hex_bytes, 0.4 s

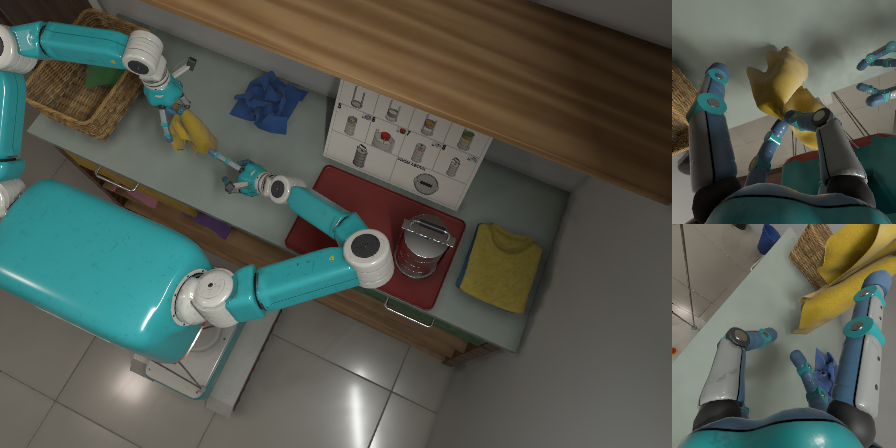R -281 1187 576, -76 47 44, 50 0 86, 26, tips 0 -20 123, 92 0 112, 0 19 123, -93 0 111. L -399 1057 680, 0 100 0, 100 0 -5, 0, tips 0 10 121, 75 0 122, 0 -3 122, -76 0 121. Base. Camera 1330, 0 94 34, 100 0 0

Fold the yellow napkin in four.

8108188467E880080ECC28008008008008008008008008008008008007FC7FB7EF8017F26A4FFF800800800800800800800800800800800800800800800
